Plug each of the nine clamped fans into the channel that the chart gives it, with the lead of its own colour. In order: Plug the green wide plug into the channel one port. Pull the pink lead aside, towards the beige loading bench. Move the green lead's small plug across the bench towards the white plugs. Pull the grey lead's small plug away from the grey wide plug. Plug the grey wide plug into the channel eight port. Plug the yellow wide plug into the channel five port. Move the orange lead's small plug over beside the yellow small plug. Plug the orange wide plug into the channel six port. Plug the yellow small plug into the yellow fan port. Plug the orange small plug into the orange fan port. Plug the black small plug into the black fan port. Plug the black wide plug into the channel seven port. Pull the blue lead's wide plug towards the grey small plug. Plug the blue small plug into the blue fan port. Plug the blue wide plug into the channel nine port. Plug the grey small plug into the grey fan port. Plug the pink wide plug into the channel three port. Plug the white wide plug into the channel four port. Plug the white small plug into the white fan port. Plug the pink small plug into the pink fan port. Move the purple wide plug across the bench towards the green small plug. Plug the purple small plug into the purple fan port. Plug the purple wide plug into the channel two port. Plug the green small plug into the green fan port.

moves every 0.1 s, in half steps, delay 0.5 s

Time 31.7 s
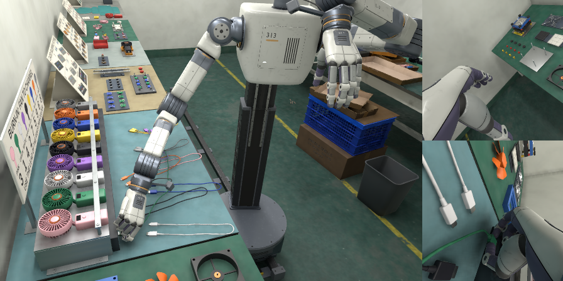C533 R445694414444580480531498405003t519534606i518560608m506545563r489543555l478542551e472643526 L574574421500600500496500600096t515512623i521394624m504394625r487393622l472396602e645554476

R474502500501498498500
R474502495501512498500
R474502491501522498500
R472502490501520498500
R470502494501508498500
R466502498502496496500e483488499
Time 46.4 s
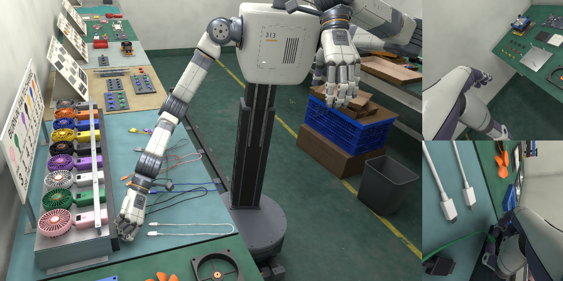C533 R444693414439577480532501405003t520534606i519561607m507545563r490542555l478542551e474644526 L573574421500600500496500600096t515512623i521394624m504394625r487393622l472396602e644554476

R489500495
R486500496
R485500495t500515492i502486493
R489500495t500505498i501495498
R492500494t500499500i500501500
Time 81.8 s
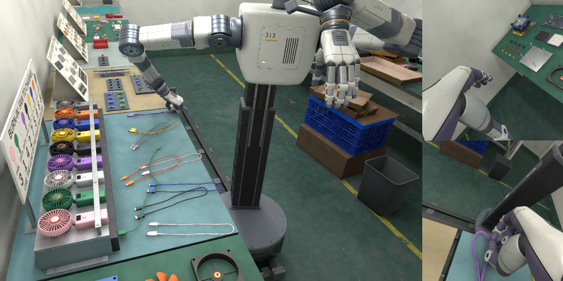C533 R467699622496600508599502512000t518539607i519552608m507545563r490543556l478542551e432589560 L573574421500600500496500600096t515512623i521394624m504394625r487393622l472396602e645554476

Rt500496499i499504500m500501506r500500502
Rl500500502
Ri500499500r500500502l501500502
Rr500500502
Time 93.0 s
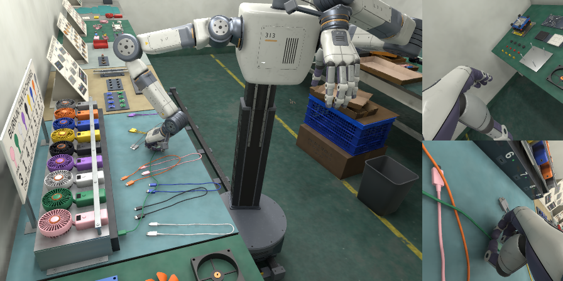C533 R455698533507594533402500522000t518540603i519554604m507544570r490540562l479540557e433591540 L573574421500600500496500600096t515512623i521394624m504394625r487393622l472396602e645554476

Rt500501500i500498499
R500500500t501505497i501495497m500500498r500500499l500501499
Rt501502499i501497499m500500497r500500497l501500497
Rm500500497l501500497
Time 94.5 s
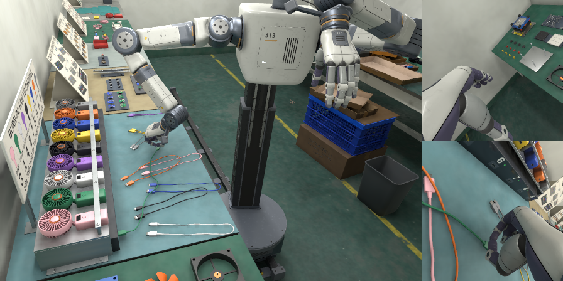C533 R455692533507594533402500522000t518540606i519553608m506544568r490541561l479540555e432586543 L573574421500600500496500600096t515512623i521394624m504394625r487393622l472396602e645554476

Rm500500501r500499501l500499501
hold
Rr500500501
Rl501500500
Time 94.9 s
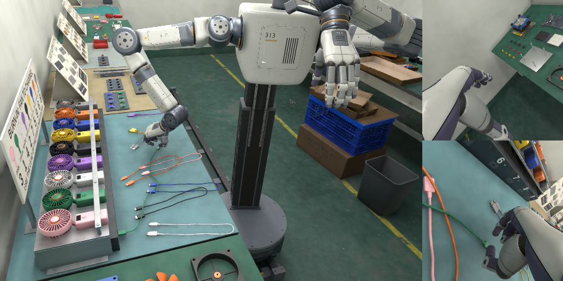C533 R455692533507594533402500522009t518529606i518565608m506543572r490541565l478540559e432586543 L573574421500600500496500600096t515512623i521394624m504394625r487393622l472396602e645554476

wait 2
R498514499508512497500
R496526498515522496500
R496538498515520496500
R499538502508512497500
R500526504503504499500
R501512503
hold
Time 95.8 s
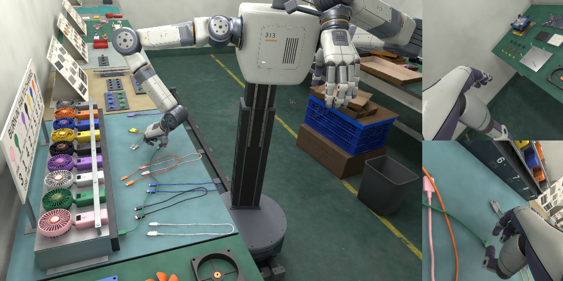C533 R455693534508594534403500524010t518529606i518565608m507543574r490540566l479539560e432587542 L573574421500600500496500600096t515512623i521394624m504394625r487393622l472396602e644554476

hold
hold
Rt500504501i500497502
hold
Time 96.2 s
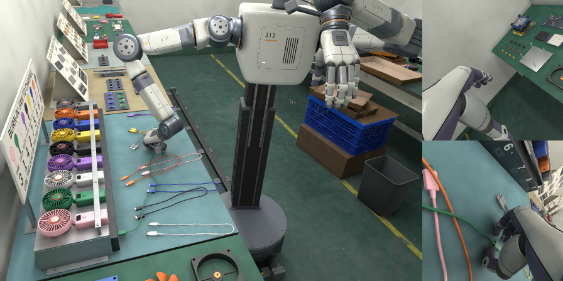C533 R455699534514591539406500534009t517529606i518565607m507543574r490540566l479539560e433591539 L573574420500600500496500600096t515512623i521394624m504394625r487393622l472396602e644554476

hold
Ri500496501
Rt501502500
Rt501498500i500496501
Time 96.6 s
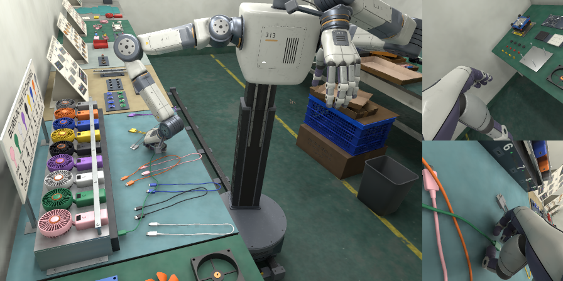C533 R455699534514591539406500534009t517530605i518565606m507543574r490540566l479539560e433591539 L573574421500600500496500600096t515512623i521394624m504394625r487393622l472396602e645554476

Rt501497500
Ri500496501
hold
Rt501502500i500499500r500500499
Rt501506499i501495499m500500497r500500497l500500498
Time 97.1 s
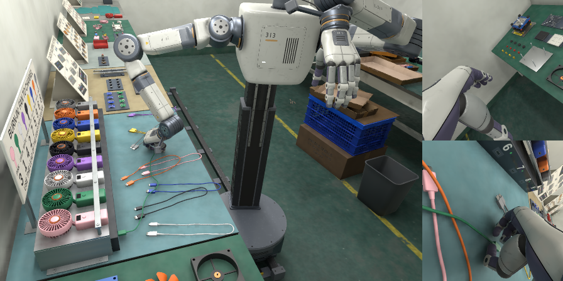C533 R455699534513591539406499534005t517533606i518563607m507543574r490540566l479539560e433591539 L573574421500600500496500600096t515512623i521394624m504394625r487393622l472396602e645554476

Rt501509497i501492497
Rm500500497r500500497l501500497
Rt501505498m500500497r500500497
Ri501495499m500500497r500500497l501501497
Rt500502500m500500497r500500497
Rt500502500i501495500m500500497r500500497l500500498
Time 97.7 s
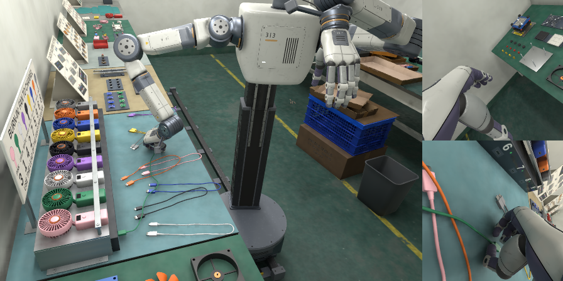C533 R455699534513591539406499534005t517533605i518562606m507543573r490540565l479539559e433591539 L573574421500600500496500600096t515512623i521394624m504394625r487393622l472396602e645554476

Rt500503500i501495500m500500497l500500498
R503500497i500494499m500500497r500501497l500500498
R503496497t500503499m500500497l500501498
R503490499t500504498i501493498m500501498
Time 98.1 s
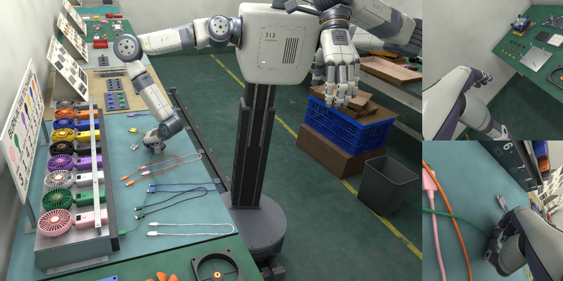C533 R455699534513591539406499534000t518541602i519557604m507543569r490540561l479539556e433591539 L573574421500600500496500600096t515512623i521394624m504394625r487393622l472396602e644554476

R502482501t500504499i501495499r499501499l500501499
R500470500t500501500i500497500m500501499l500501499
R500464500r499502499
R500472500t500502499
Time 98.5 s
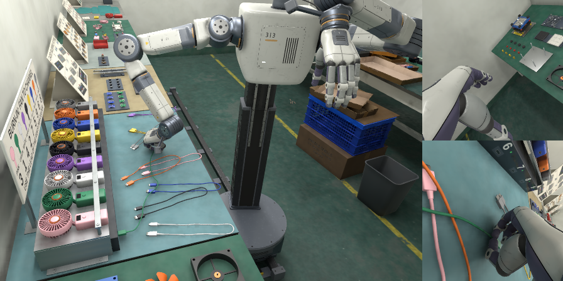C533 R455699534514591539406499534000t518542603i519555605m507544565r490540558l479540553e433591539 L573574421500600500496500600096t515512623i521394624m504394625r487393622l472396602e645554476

Rm500500501r500501500
R500498500l500500501
hold
L500500500
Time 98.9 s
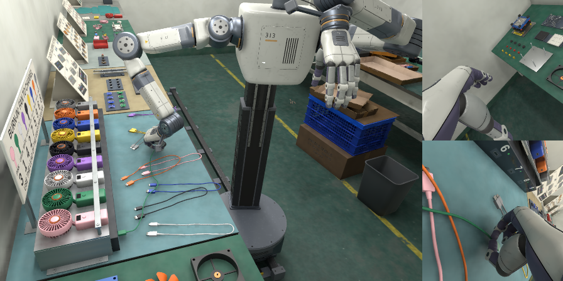C533 R455696534514591539406500533000t518541605i519554607m507545563r490542556l478541551e432589540 L573574421500600500496500600096t515512623i521394624m504394625r487393622l472396602e645554476

hold
hold
hold
hold
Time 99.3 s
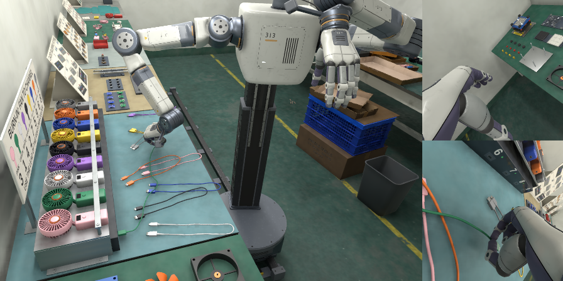C533 R455692534514591539406500533000t518540605i519554607m507545563r490543556l478542551e432587542 L573574421500600500496500600096t515512623i521394624m504394625r487393622l472396602e644554476

R500484480500486500500
R503464458500474500500
R506442437500468500500
R507436429500468500500t500503499i501497499
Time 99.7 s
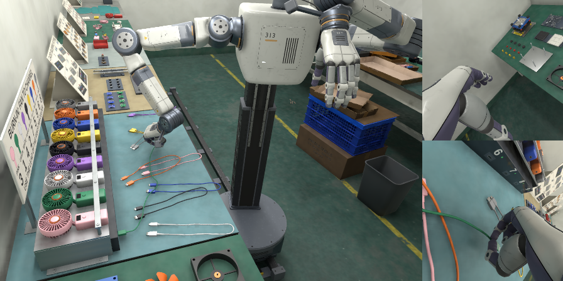C533 R455692534514591539406500533000t518540605i519554607m507545563r490543556l478542552e432587542 L573574421500600500496500600096t515512623i521394624m504394625r487393622l472396602e644554476

R506442435502466501500l501500500
R507450444502462501500t500504498
R508454447502462501500t500505497i500495497
R509448440502460501500t500504498i500496498m500500499l500500499
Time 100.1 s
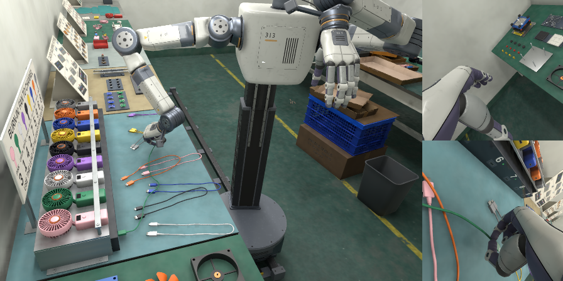C533 R455689530511591540403500526000t518540605i519554607m507545563r490543556l478542552e432586542 L573574421500600500496500600096t515512623i521394624m504394625r487393622l472396602e644554476

R511440430504462502500i501497499
R510434426504462502500
R510430422504462502500
R508428421504462502500i500496498
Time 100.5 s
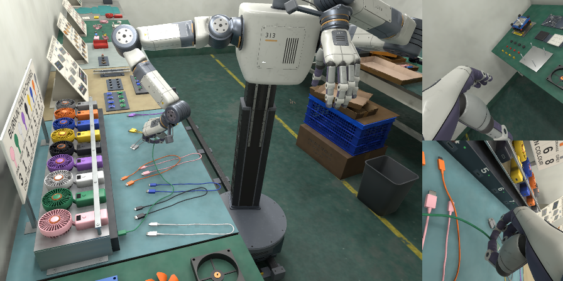C533 R456678518501591542400500503000t518540606i520554607m507545563r490543556l478542552e432585541 L573574421500600500496500600096t515512623i521394624m504394625r487393622l472396602e644554476

R511428420504464502500t500506497i500495497
R513430421502464501500t500505498i500496498
R515432419502462501500t500504498
R521436417502462501500e510500463
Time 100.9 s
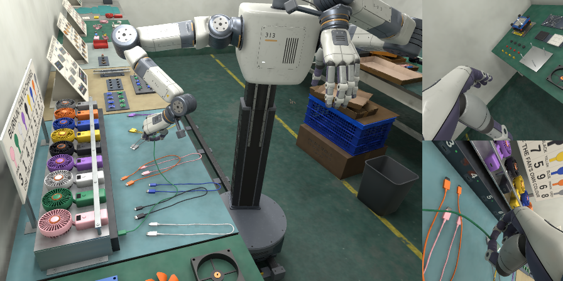C533 R458667506490590543403500478000t518540606i520554607m507545563r490543556l478542551e432585539 L573574421500600500496500600096t515512623i521394624m504394625r487393622l472396602e644554476

R531444413502464501500e513502449
R539454415502470501500m500500501l501500501e522504435
R548464414501474503500e526498424
R555470415501478503500e535492415
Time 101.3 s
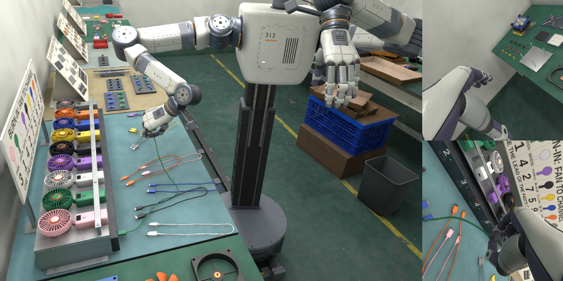C533 R459653490479589541411500455000t518541606i519554607m507545563r490543556l478542551e433585535 L573574421500600500496500600096t515512623i521394624m504394625r487393622l472396602e644554476

R559474414501478503500e539496416
R561476415502478501500e543502421
R563480416500478500500e545502426
R563478416500478500500
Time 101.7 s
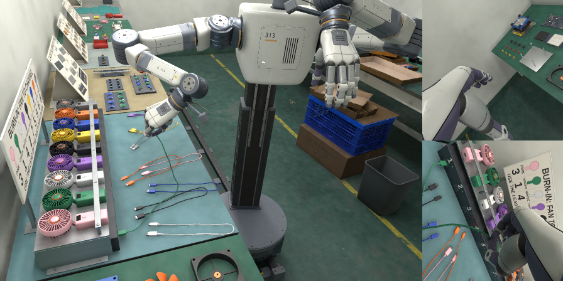C533 R464642474469588536424500435000t518541606i519554607m507545563r490543556l478542551e435585526 L573574421500600500496500600096t515512623i521394624m504394625r487393622l472396602e644554476

R563480416499478502500
R563480416499478502500
R568488418500476500500
R575496424500472500500t500505498
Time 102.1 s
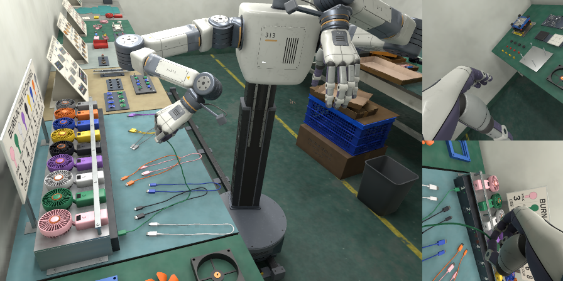C533 R475636458463587533434500425000t518541606i519554607m507545563r490543556l478542551e443585510 L573574421500600500496500600096t515512623i521394624m504394625r487393622l472396602e644554476

R580512437499474497500t500504498
R585528450498476495500t500505497i501495497e554508456
R588544462497478492500t500506497i501494497
R588552473495478491500t500507496i501493496m500500499l500500499
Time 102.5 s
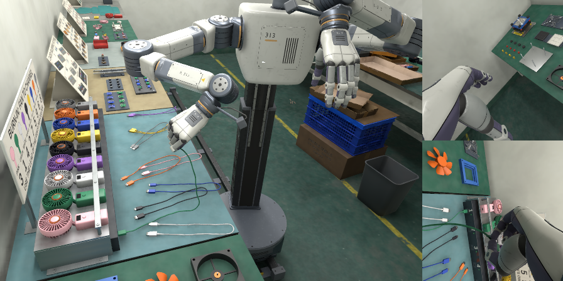C533 R487632441458586527446500416000t518541606i519554607m507545563r490543556l478542551e452585496 L573574421500600500496500600096t515512623i521394624m504394625r487393622l472396602e644554476

R585558480495478491500t501508495i502492495
R583562486497476492500t501509495i502491495
R580568498497474492500t500506497i501494497
R571574511497474492500t499507496i499493496e527534494
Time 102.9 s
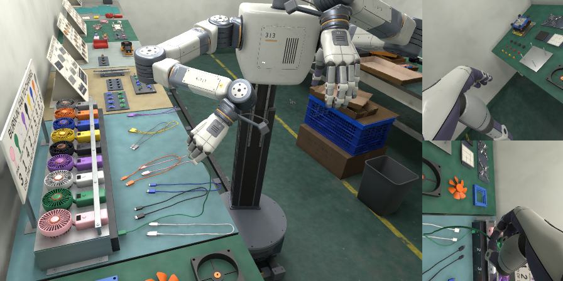C533 R501634428455587520461501408000t518541606i519554608m507545563r490543556l478542551e463586486 L573574421500600500496500600096t515512623i521394624m504394625r487393622l472396602e644554476

R558580532498474495500t499508495i499492495e514534502
R545580548499474497500t500506497i501495497e505536509
R529580563500474500500t500504498i501496498e493538516
R518578569500474500500e484536521
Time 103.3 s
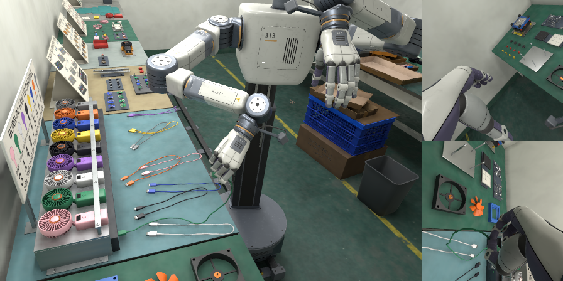C533 R518645423457589512475501403000t519541606i521553608m507545562r490543556l478542551e472592481 L573574421500600500496500600096t515512623i521394624m504394625r487393622l472396602e644554476

R506578572500474500500m500500501l500500501e475534528
R493580571501474498500e468532534
R474578565501474498500e456522540
R454576556501474498500
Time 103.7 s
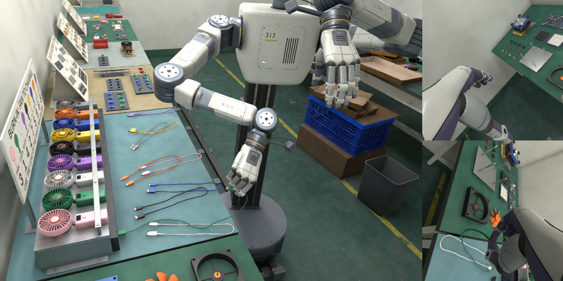C533 R530659427458591504492500400000t518541606i519553608m507545562r490543556l478542551e476598481 L573574421500600500496500600096t515512623i521394624m504394625r487393622l472396602e644554476

R435568544500474500500l501500500
R422562534500474500500
R412552516500480500500t500505497
R405548502500488500500e443480550
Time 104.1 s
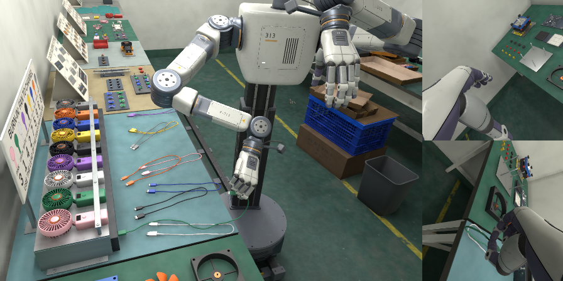C533 R532674440458591496509500400000t518541607i519553608m507545563r490543556l478542551e472605486 L573574421500600500496500600096t515512623i521394624m504394625r487393622l472396602e644554476

R402540484e454478541
R408532475e464478532
R422522473e474486526
R442516479e481488518
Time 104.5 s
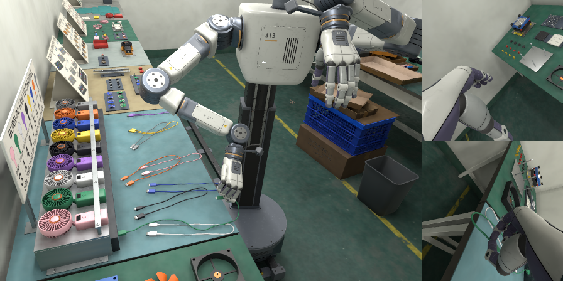C533 R521688449460591489527500404000t518541607i519553608m507545563r490543556l478542551e461607496 L573574421500600500496500600096t515512623i521394624m504394625r487393622l472396602e645554476

R468508488e490492509
hold
hold
hold
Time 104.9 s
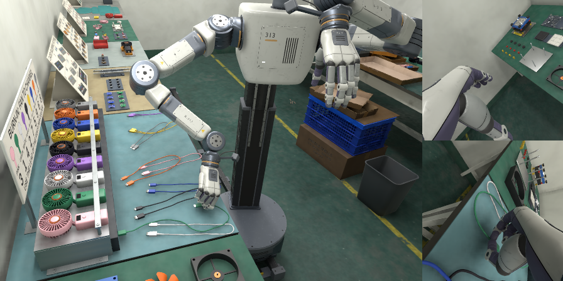C533 R503696448460591487532500405000t518541607i519553608m507545563r490543556l478542551e452603504 L573574421500600500496500600096t515512623i521394624m504394625r487393622l472396602e645554476

hold
hold
R501500498
hold
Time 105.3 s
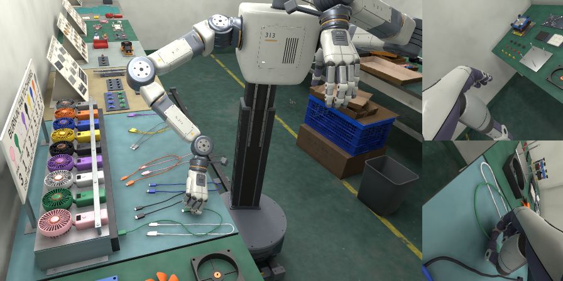C533 R496698445460591487532500405000t518541607i519553608m507545563r490543556l478542551e449602506 L573574421500600500496500600096t515512623i521394624m504394625r487393622l472396602e645554476

hold
hold
hold
hold
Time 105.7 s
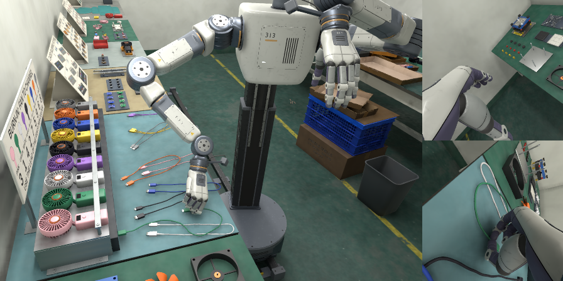C533 R496698445460591487532500405000t518541607i519553608m507545563r490543556l478542551e449602506 L573574421500600500496500600096t515512623i521394624m504394625r487393622l472396602e644554476

hold
hold
hold
hold
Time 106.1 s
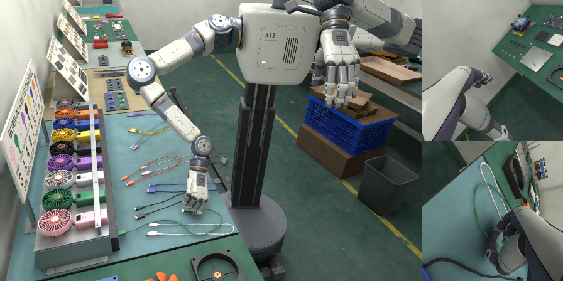C533 R496698445460591487532500405000t518541607i519553608m507545563r490543556l478542551e450602506 L573574421500600500496500600096t515512623i521394624m504394625r487393622l472396602e644554476

hold
hold
hold
hold
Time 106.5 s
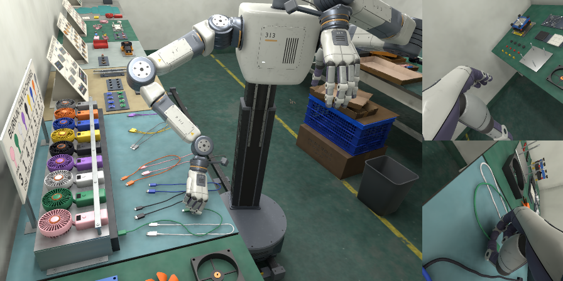C533 R496698445460591487532500405000t518541607i519553608m507545563r490543556l478542551e450602506 L573574421500600500496500600096t515512623i521394624m504394625r487393622l472396602e644554476

R502502501
R502504501t500504498
Rt499499499i500501499m500500503r500499502l500500501
R500502500t499490500i499511500m500499507r500499504l501499503
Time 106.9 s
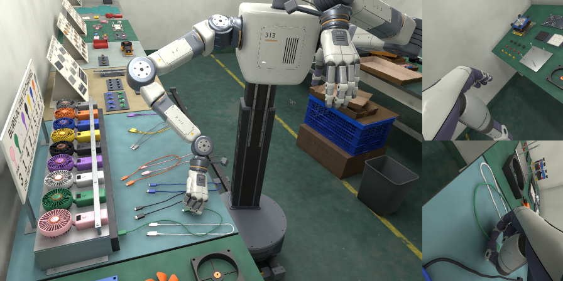C533 R496698445460591487532500405000t518541607i519553608m507545563r490543556l478542551e450602506 L573574421500600500496500600096t515512623i521394624m504394625r487393622l472396602e644554476

Rt499484500i498517500m499499509r500499505l501498507
Rt499485501i498517500m499499507
Rt500490502i498512500m500500504
Rt499496500i498508500r500500502l500500502
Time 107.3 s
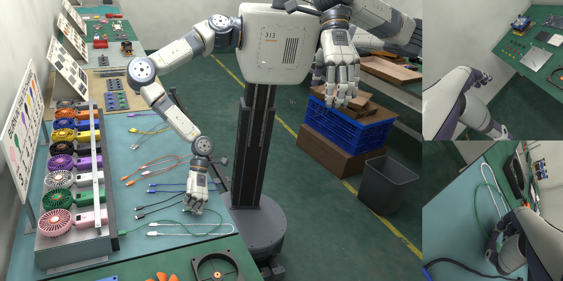C533 R496698445460591487532500405000t518541607i519553608m507545563r490543556l478542551e450602506 L573574421500600500496500600096t515512623i521394624m504394625r487393622l472396602e644554476

Rt500498499i500502500
Rt500498499i500498500r500500502
Ri500496500r500500502l500499501
hold
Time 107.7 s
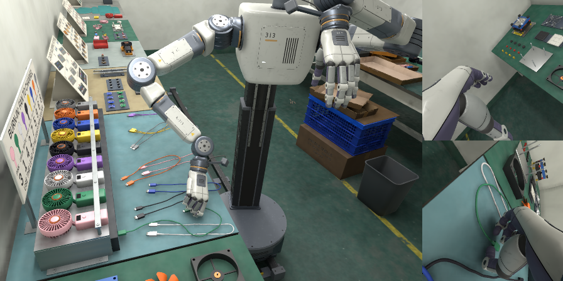C533 R496698445460591487532500405014t517527607i518568607m506543572r490542562l479540557e450602506 L573574421500600500496500600096t515512623i521394624m504394625r487393622l472396602e645554476

Rr500499501
Rt500501500i500499500r500499501
hold
R500488500i500499500
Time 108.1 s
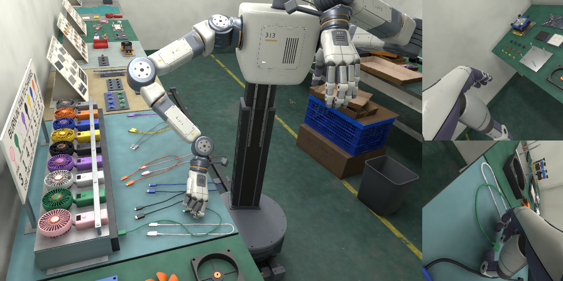C533 R496698445460591487532500405021t517523606i516574607m506543574r490542564l479540559e450602506 L573574421500600500496500600096t515512623i521394624m504394625r487393622l472396602e645554476

R500464500t500504499i501496499m500500499r500500499l501501498
R502434501t500507498i501493498m500500497r500500497l501500497
R505410502t501509498i502491497l501500497
R510396502t500499501i500500501m500500502r500500502l500500501e471446516
R510390502t500501501i500499501m500500501r500500501l500500501e476448516
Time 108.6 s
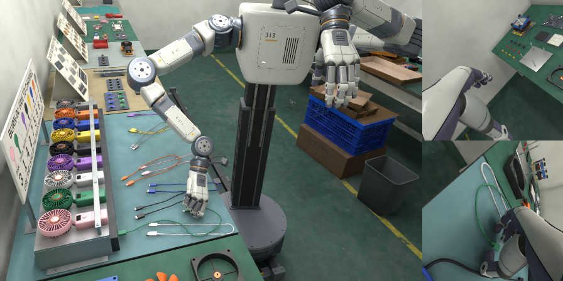C533 R496698445460591487532500405020t517522606i517571607m506543574r490541566l478539560e450602506 L573574421500600500496500600096t515512623i521394624m504394625r487393622l472396602e645554476

R511392505500500500500t500497501i499504502m500500502r500500502l500500502e478448515
R512392503t500498501r500500501
R512400503
R510414502
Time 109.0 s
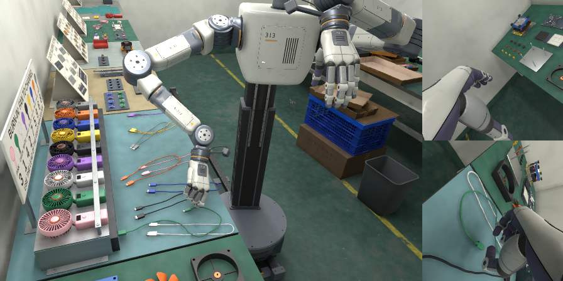C533 R497685445460591487532500405008t517530604i518563605m507543571r490540563l479539557e447597508 L573574421500600500496500600096t515512623i521394624m504394625r487393622l472396602e645554476

R507438503
R504470502
hold
hold
